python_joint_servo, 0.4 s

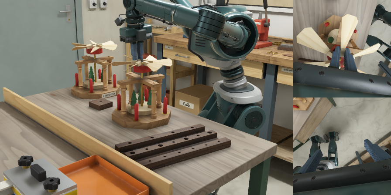R joints 160 66 -119 110 -52 115 -134, 304 -326 360, 0 0 -100, 0 -100 0, 110. L joints 112 52 -94 103 -69 100 -13, 424 232 223, -7 -5 -100, -91 -41 8, 12. Torso joints 363. Base. Camera 607 1489 500, -16 -93 -32, -99 17 1
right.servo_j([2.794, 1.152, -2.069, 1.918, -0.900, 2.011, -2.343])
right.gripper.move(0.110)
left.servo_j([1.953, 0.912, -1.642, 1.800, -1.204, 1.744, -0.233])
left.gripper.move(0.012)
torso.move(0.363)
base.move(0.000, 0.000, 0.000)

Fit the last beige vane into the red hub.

left.servo_j([1.951, 0.912, -1.642, 1.801, -1.206, 1.744, -0.236])
left.gripper.move(0.027)
